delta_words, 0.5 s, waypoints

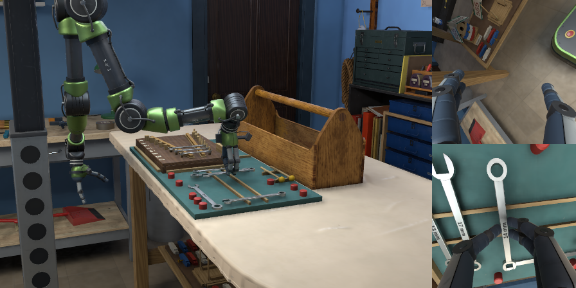R 48 516 1746, 4 99 -10, 36 -11 -93, 7, tips 0 -12 145, 12 12 147, -12 13 146. L -573 783 2321, 49 84 22, -52 49 -70, 126, tips 0 75 145, 12 -74 147, -12 -74 147. Base. Camera 1528, 0 23 97, 100 0 0

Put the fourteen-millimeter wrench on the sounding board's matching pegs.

R left 90 up 54 away 179 tipaway 0 close 7t500515493i500488495m500488495 L right 0 tipaway 0 B500500500
